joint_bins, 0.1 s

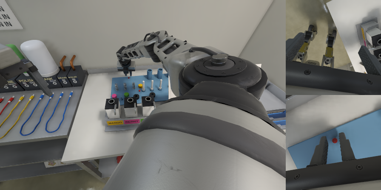R joints 75 54 -110 40 -91 48 58, 508 -622 46, 18 -35 -92, -89 -45 0, 24. L joints 117 -1 -99 80 -62 86 -102, 396 -78 335, 0 0 -100, 0 -100 0, 110. Torso joints 467. Base. Head -61 46. Camera 80 -70 541, 34 -61 -72, -87 -49 0

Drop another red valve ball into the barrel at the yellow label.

124 126 129 124 130 126 127 55 128 128 128 128 128 128 128 255 128 128 128 128 128 128
